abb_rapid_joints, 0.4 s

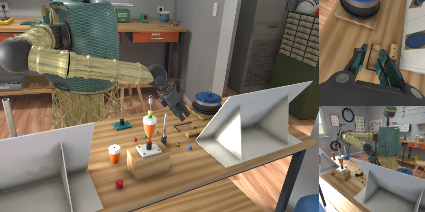R joints 98 29 76 105 99 43 -9, 720 135 71, 9 57 -82, 99 -15 1, 33. Torso joints 554. Camera 1502 -578 613, -72 54 -44, 58 81 5
MoveAbsJ [97.6,28.8,75.7,104.8,98.9,43.0,-9.2], vmax, fine, tool0;
g_MoveTo 32.9;
Set_torso [554.5];

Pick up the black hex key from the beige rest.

MoveAbsJ [96.5,28.4,74.8,104.7,97.5,41.7,-8.8], vmax, fine, tool0;
g_MoveTo 17.0;
